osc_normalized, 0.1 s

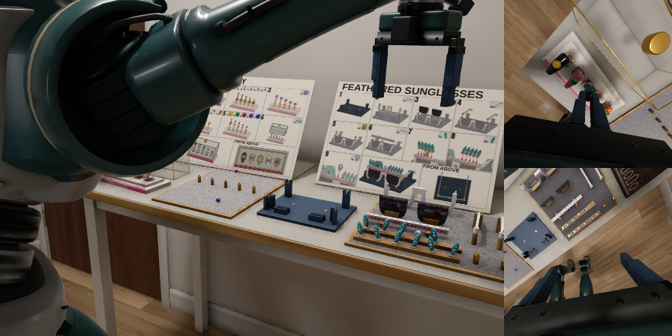R 489 -257 297, 0 0 -100, 0 -100 0, 110. L 304 448 91, 0 0 -100, 84 -54 0, 10. Base. Camera -120 -647 376, 58 76 -28, 79 -61 1

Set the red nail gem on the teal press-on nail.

[0.000, 0.000, 0.000, 0.000, 0.000, 0.000, -1.00, 0.001, -0.003, -0.010, 0.000, 0.000, 0.000, 1.00, 0.000, 0.000, 0.000]
